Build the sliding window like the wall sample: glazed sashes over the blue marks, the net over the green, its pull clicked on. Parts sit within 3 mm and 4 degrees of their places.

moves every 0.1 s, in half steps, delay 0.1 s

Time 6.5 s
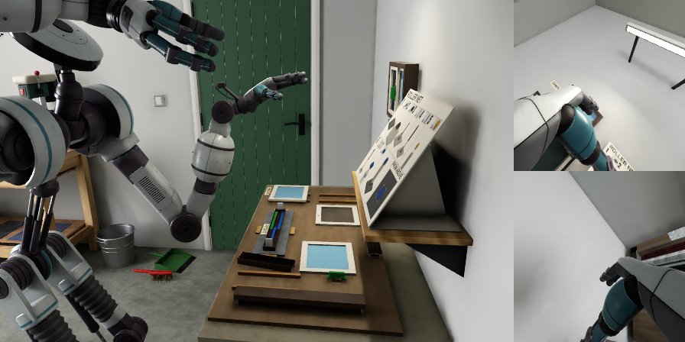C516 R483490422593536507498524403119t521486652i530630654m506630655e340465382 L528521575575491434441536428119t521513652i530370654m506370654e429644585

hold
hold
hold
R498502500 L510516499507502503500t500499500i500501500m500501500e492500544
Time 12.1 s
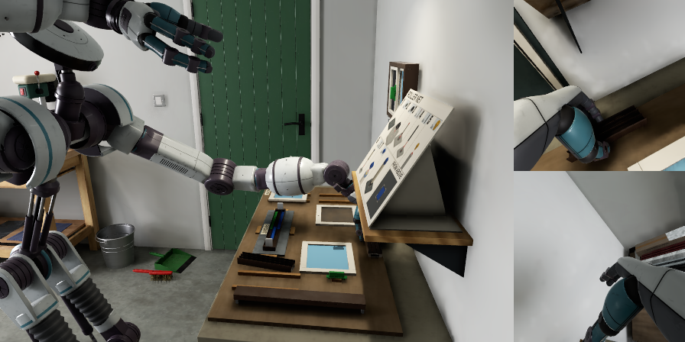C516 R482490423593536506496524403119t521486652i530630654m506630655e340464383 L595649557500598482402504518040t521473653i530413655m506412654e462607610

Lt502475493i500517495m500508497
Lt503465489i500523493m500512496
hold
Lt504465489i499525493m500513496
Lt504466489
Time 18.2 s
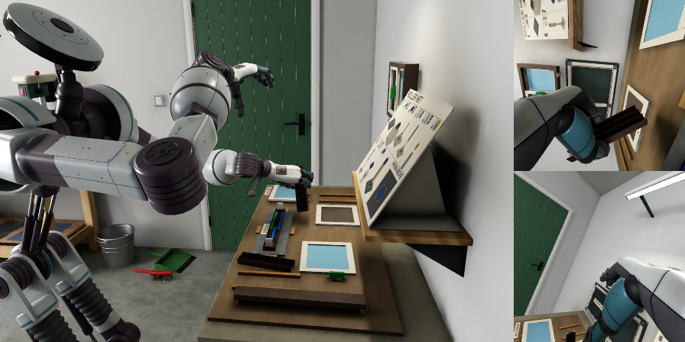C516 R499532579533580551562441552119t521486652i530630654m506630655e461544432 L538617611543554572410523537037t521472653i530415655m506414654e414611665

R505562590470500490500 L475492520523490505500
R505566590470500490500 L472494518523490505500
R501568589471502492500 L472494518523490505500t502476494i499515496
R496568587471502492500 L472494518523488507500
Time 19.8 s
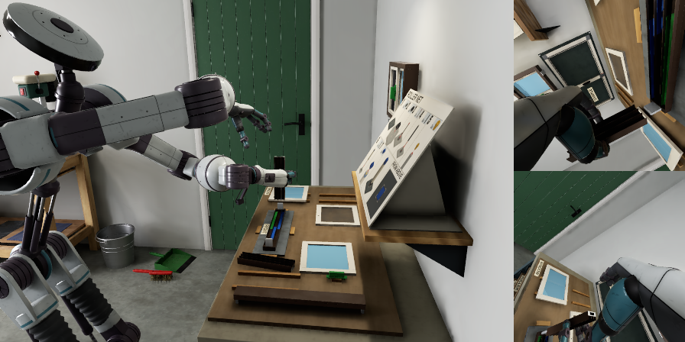C516 R499573628548588496555474579119t521486652i530630654m506630655e466523494 L520612623520517596402498521037t522472653i529414655m506414654e415609665

R500500500
hold
R500500500
hold
L500502498
L500506498502500498500
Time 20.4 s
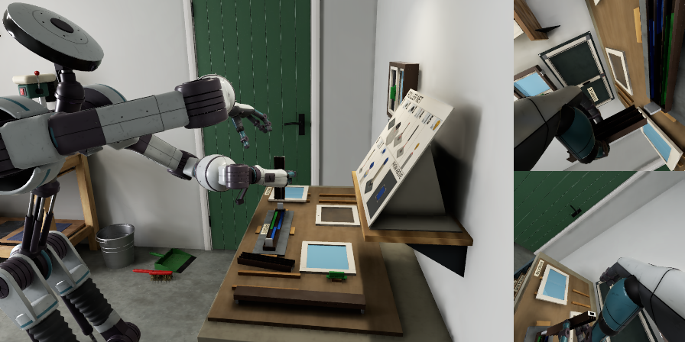C516 R499573628548588495555474579119t521486652i530630654m506630655e466522494 L520612623520517596402498521037t522472653i529414655m506414654e415609665

L497510496505500495500e500500500
L497512496
L500512498
L500512500502500500500
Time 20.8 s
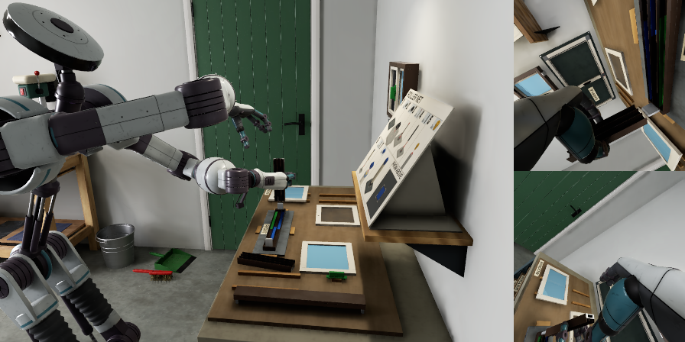C516 R499573628548588496555474579119t521486652i530630654m506630655e466522494 L519614622521515597402500521037t522472653i529414655m506414654e415609665

L500512500
L500512500
L500512500
L500512500
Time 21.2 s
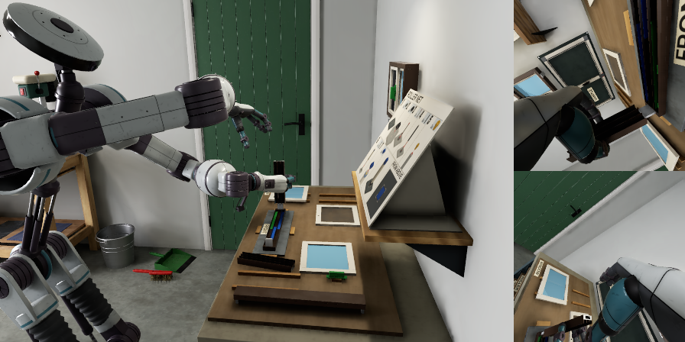C516 R499573628548588496555474579119t521486652i530630654m506630655e466522494 L520617622521514597402500521037t522472653i529414655m506414654e414610664

L500510500
L500510500
L500512500
L498512500
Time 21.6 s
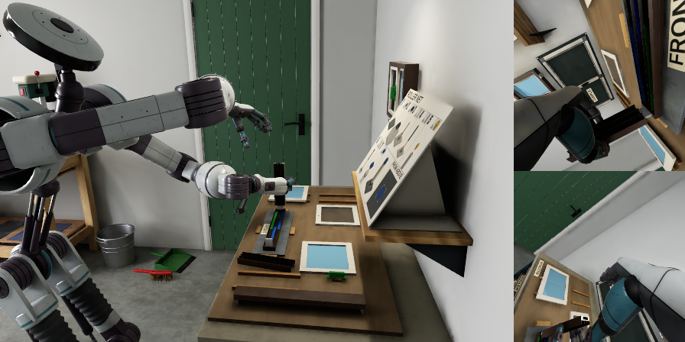C516 R499573628548588496555474579119t521486652i530630654m506630655e466522494 L520619622521514597402500521037t522472653i529414655m506414654e414611664

L498510500
L500510500
L500510500
L500510500
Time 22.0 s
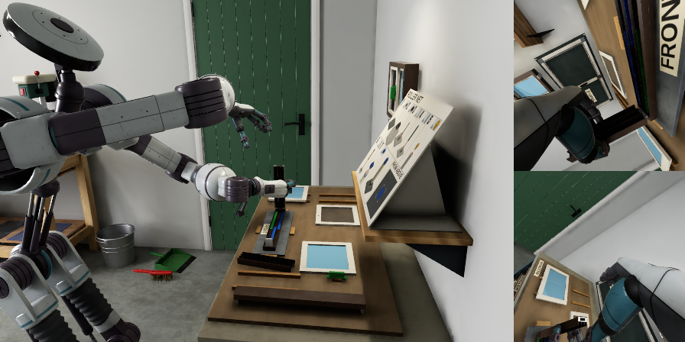C516 R499573628548588496555474579119t521486652i530630654m506630655e466523494 L519622622521514597402500521037t522472653i529414655m506414654e413612664

L500512500
L500512500
L500510500
L500512498500500500500
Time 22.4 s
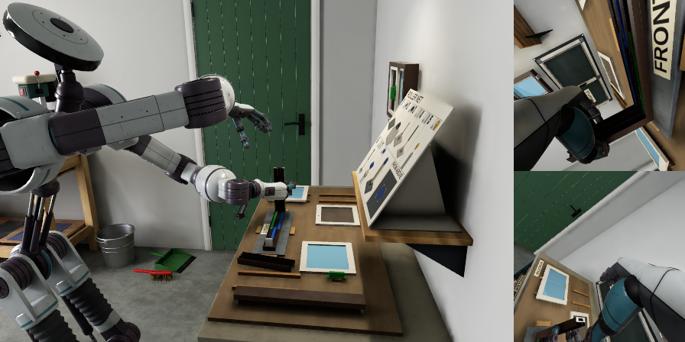C516 R499572628548588496555474579119t521486652i530630654m506630655e466522494 L520624622521514597402500521037t521472653i529414655m506414654e412612664

L500500500
Lt504477494i501515496m500508497
hold
hold
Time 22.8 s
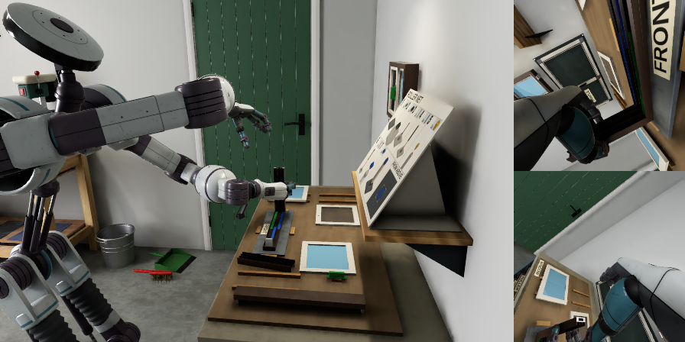C516 R499573628548588496555474579119t521486652i530630654m506630655e466523494 L520623623521514597402500521037t521472653i530415655m506414654e412612664

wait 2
Lt502484497i500511498m500506499
Lt501495499i500503499m500502499
Lt500501500i500499500m500499500
hold
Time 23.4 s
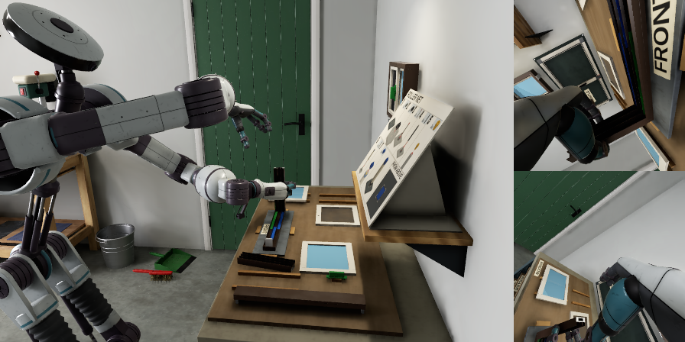C516 R499573628548588496555474579119t521486652i530630654m506630655e466523494 L520623622521514597402500521039t521473653i530414655m506414655e412612664

Lt500501500i500499500m500499500
Lm500499500
Lt500503500i500497500m500497500
Lt501507500i500492500m500493500
Lt501508500i500490500m500491500
Lt500505500i500493500
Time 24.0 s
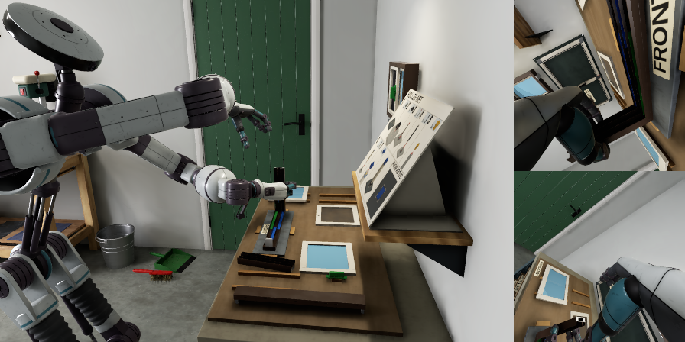C516 R499573628548588496555474579119t521486652i530630654m506630655e466522494 L519624622521514597402500521054t521480653i530405655m506406655e412613664

hold
hold
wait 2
L497498482t500498500i500502500m500502500
L493494463t500494500m500501500
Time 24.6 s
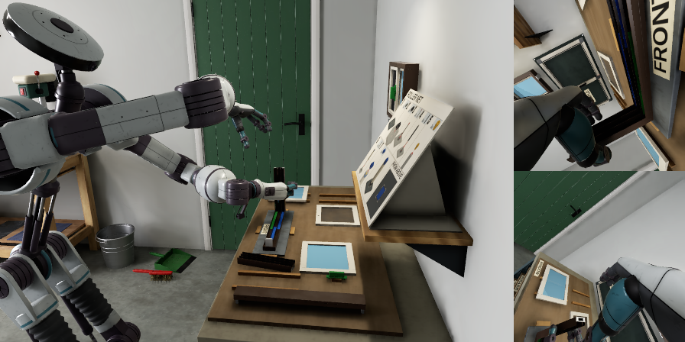C516 R499573628548588496555474579119t521486652i530630654m506630655e466522494 L519623622521513597402500521059t521482653i530403655m506403655e413613663

L488492447t500498500m500501500
R500498498 L488490441m500501500
R497494494 L488494431499506504500e523524462
R496488488500500498500 L490494427495512511500e522518469
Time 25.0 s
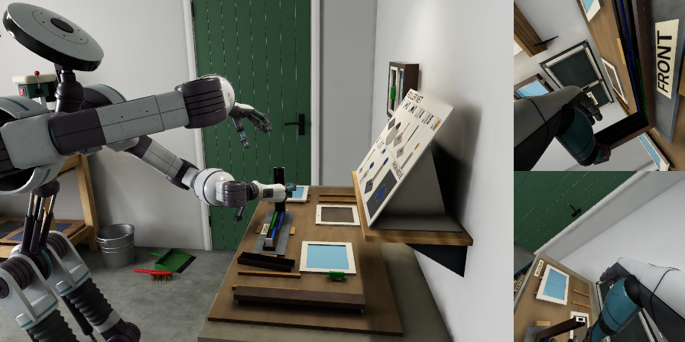C516 R499572628548588495555474579119t521486652i530630654m506630655e466522494 L517622610521514597402500521054t521479653i530404655m506404655e417619655

R493482481499500494500 L492496432492518517500e515508480
R490476475499498494500 L495502440489524522500e509502491
R490474473499498494500 L499502448487526522500e506496499
R492478475 L499502450487526524500e508494501
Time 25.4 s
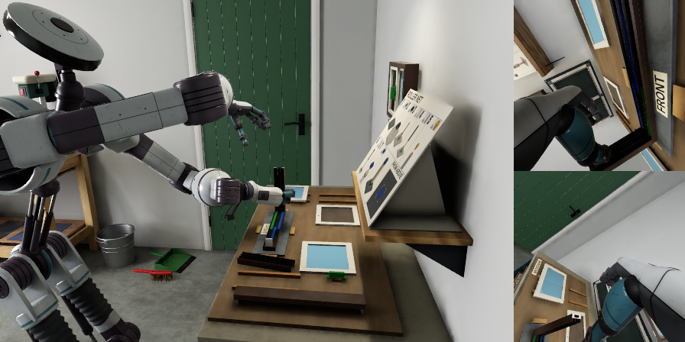C516 R497568623551586496553472580119t521486652i530630654m506630655e466519489 L516622596533524591408489536055t521479653i530404655m506405655e419620652

R493478479499500496500 L501500451487528524500
R495480480497500494500 L501502451487528524500
R495480480 L499502454487526524500
R495480482497498496500 L500500456486526526500
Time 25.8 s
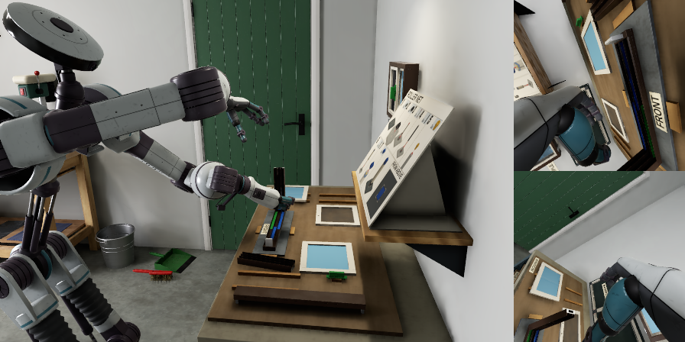C516 R496563619554584495552471580119t521486652i530630654m506630655e465515485 L517623584545538581420477556055t521479653i530404655m506405655e422618652

R498482484 L500500456486528526500
R500484486499500496500 L500500458487528524500
R500486488497500496500 L500500460487526524500
R501488492 L500500460486526526500
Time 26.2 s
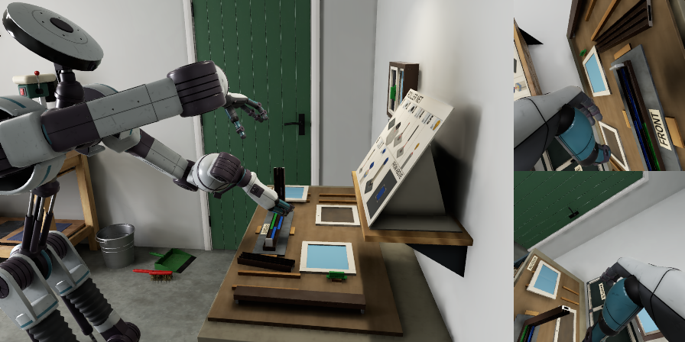C516 R496559615557582495551471581119t521486652i530630654m506630655e465512482 L517624574552554566439469573055t521479653i530404655m506405655e425616652

R501488492 L499500462486526526500
R501490492498500500500 L499502462485526524500
R501490492 L499500462485526524500
R503492493 L499500462488526526500
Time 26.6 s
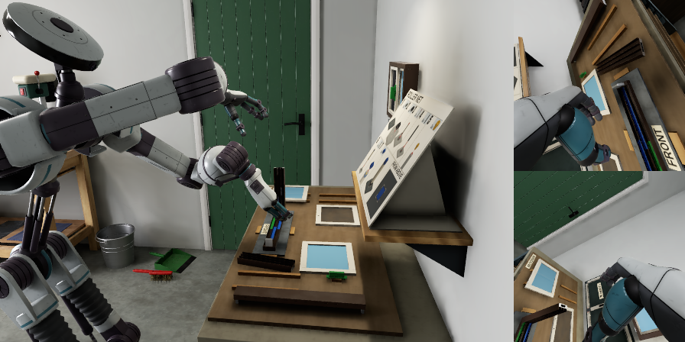C516 R496557613557582493550472582119t521486652i530630654m506630655e465510481 L516624564552569550460468586055t521479653i530404655m506405655e429614651

R505492493498500500500 L497502462488526526500
R505492493 L498504460485526524500
R503492495498500502500 L496504460485526524500
R503494493 L494504458485526524500
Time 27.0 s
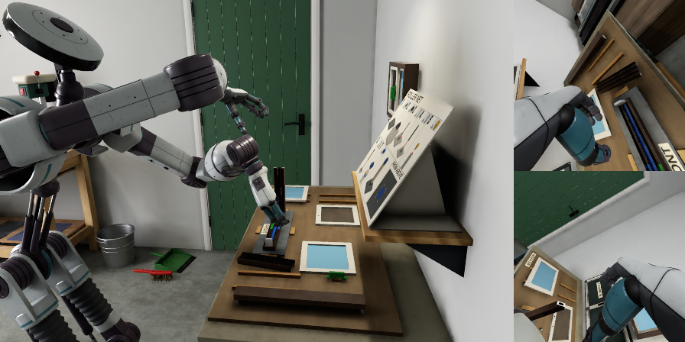C516 R497555612557582493550473582119t521486652i530630654m506630655e464509480 L515626554546582533484471594055t521479653i530404655m506405655e433613648

R503492492501500504500 L492506457485526524500
R503490490503500506500 L490508455485526524500
R502488488503502506500 L489508453485528522500
R502486486503502506500 L489510449483528523500
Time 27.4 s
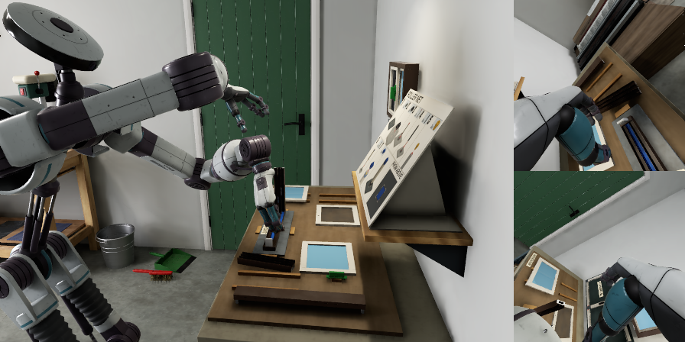C516 R497553610554584493551474582119t521486652i530630654m506630655e464508477 L512627544536592515508481598055t521479653i530404655m506405655e438614642

R500486484503502506500 L486514447485526522500
R497486480503502506500e494480475 L486512445485526520500
R497484478503502506500e490468475 L487512449486524516500
R497484480503502506500e489466479 L486510456490520514500
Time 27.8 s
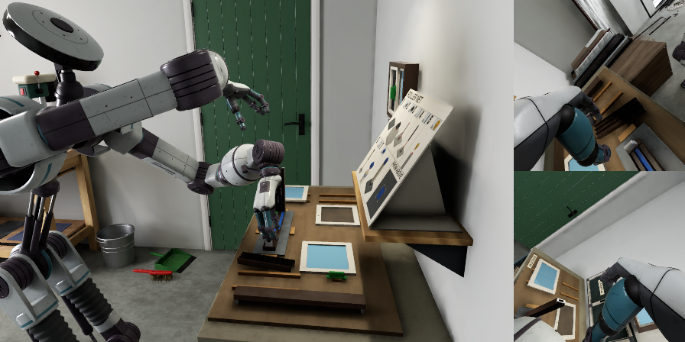C516 R497550606550586494554474580119t521486652i530630654m506630655e463504472 L509630532522597498531495595055t521479653i530404655m506405655e442617633

R498490486e493480483 L487512467492514511500
R499490492502500502500 L495504479495510507500
R499498496 L496504488
L501500496498502500500
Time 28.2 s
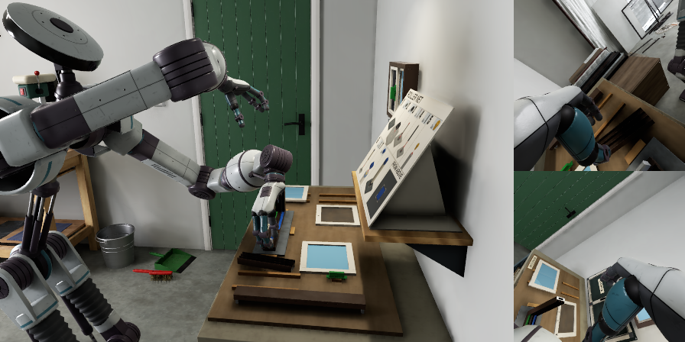C516 R496548603548587496555474579119t521486652i530630654m506630655e462502470 L506632525515598491540502592055t521479653i530404655m506405655e444619628

R500498498
hold
hold
hold
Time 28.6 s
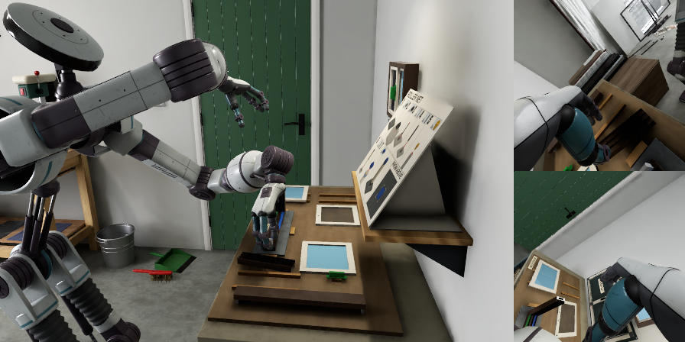C516 R496547603548588496555474579119t521486652i530630654m506630655e462502469 L507632525515598490541503591055t521479653i530404655m506405655e443619628

L501518496506498499500
L503536493510496497500
L505548489511496494500
L505552489511496494500
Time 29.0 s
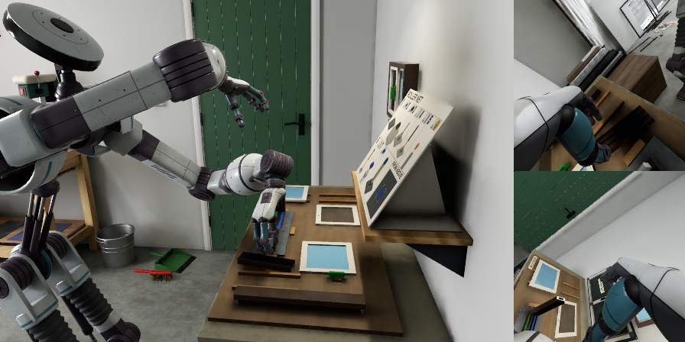C516 R496547603548588496555474579119t521486652i530630654m506630655e462502469 L507638523517598496538497592055t521479653i530404655m506405655e443620627

L505548493508498497500
L506540497504500497500
L506534499
L506530499
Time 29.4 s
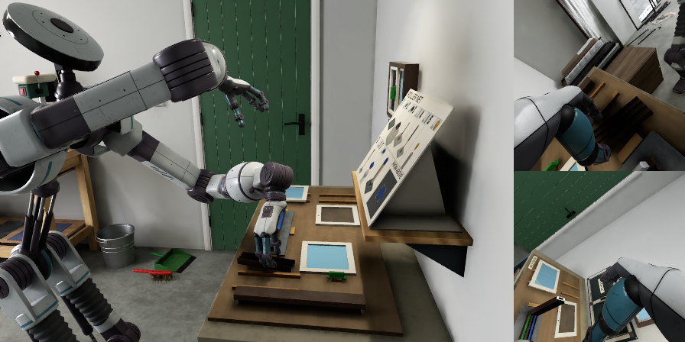C516 R496547603548588496555474579119t521486652i530630654m506630655e462502469 L509648523519598500538492592055t521479653i530404655m506405655e442622626

L504518499
hold
hold
hold
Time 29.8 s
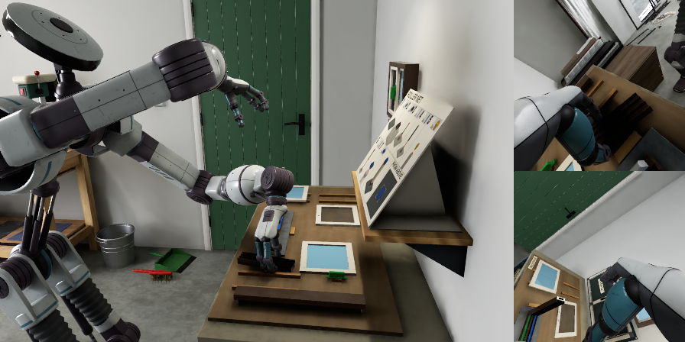C516 R496547603548588496555474579119t521486652i530630654m506630655e462502469 L509649522519598500538493592054t521479653i530405654m506405655e442622625

hold
hold
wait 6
Li501499500
hold
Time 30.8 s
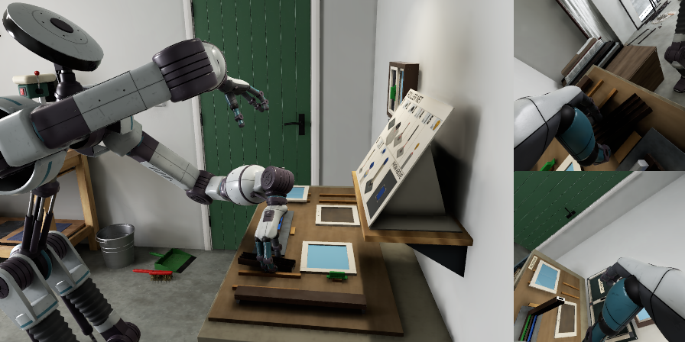C516 R496547603548588496555474579119t521486652i530630654m506630655e462502469 L509649522519598499538493592054t521479653i530405654m506405655e442622625

hold
Li500498501
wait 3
Li501498500
hold
hold
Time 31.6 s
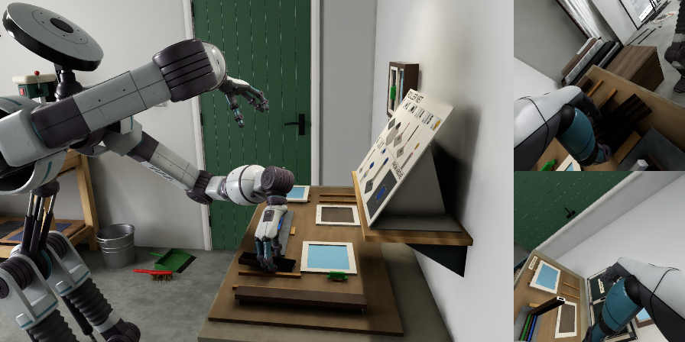C516 R496547603548588496555474579119t521486652i530630654m506630655e462502469 L509649522519598500538493592054t521479653i530405655m506405655e442622625

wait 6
Li501497501
hold
L498502502
L498500502
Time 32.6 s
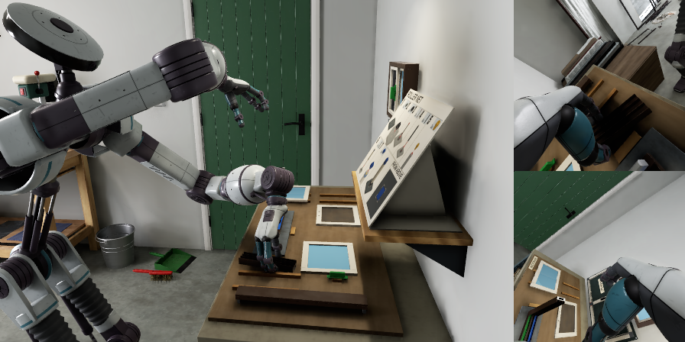C516 R496547603548588496555474579119t521486652i530630654m506630655e462502469 L509649523519598500538493592055t521479653i530404655m506405655e442622625

L500500500
Li500499500
Li500499499
Li500500499
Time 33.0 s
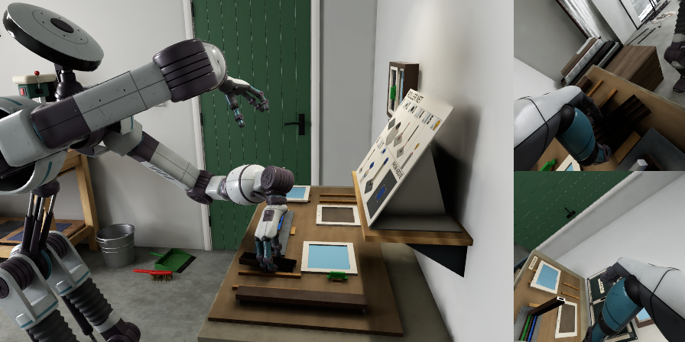C516 R496547603548588496555474579119t521486652i530630654m506630655e462502469 L509649523519598500538493592055t521479653i530403655m506405655e442622625

hold
Lt500498500i499502500m500502500
Lt500495500i499505500m500505500
Lt500492500i500508500m500509500
Lt500490500i500510500m500505500
Lt500496500i500505500m500505500
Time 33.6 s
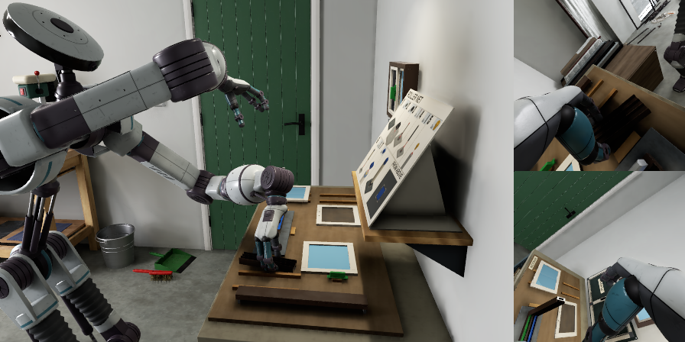C516 R496547603548588496555474579119t521486652i530630654m506630655e462502469 L509649523519598500538492592043t521474653i530409654m506411655e442622625

Lt500503500i500501500m500501500
Lt501489497i500507498m500505498
Lt502474493i500515496m500509497
Lt504463489i499521494m500512496
Lt503465489i499521494
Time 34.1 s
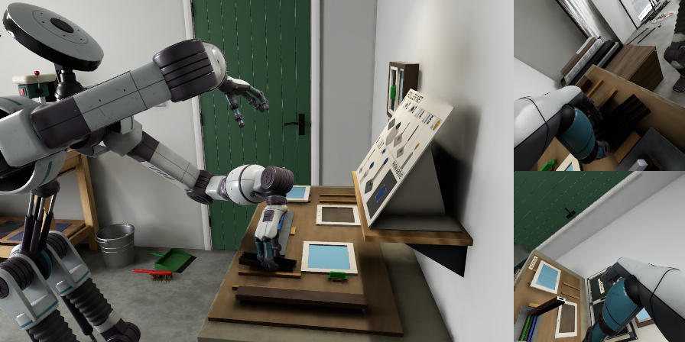C516 R496547603548588496555474579119t521486652i530630654m506630655e462502469 L509649523519598500538492592038t521471653i530413654m506413654e442622625

Li499522494m500513496
hold
hold
L500482500t503468490i500521494m501512496
R500502498 L500464498498498502500t503470491
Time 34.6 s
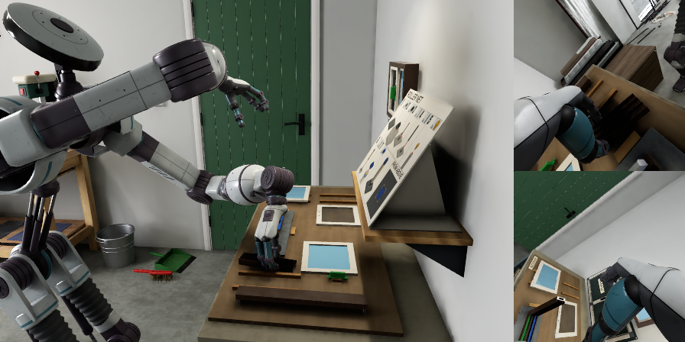C516 R496547603548588496555474579119t521486652i530630654m506630655e462502469 L509648523519598500538492592037t521470653i529413654m505413654e442622625

R498504488498500498500 L497458494493492505500t502472492i501519495m501511497
R499508476495502497500 L493462491487488508500t502473493i500518496
R499512466495502495500 L490470487482482513500t502474493i500517496m500510497
R501512462495502495500 L490480485478478515500t502475493
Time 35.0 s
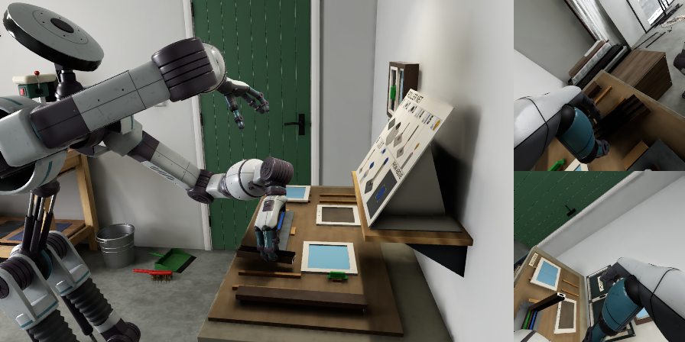C516 R496549598550586493555474580119t521486652i530630654m506630655e462501466 L508639521513599493529503596037t521471653i530413654m506414654e441622626

R502514457493504495500 L490484489478478517500t502475493i500515496m500509497
R504514457493504495500 L491480495479478519500t502476494
R504514457495504495500 L490476499479478521500
R506514457495504497500 L490478503479480521500
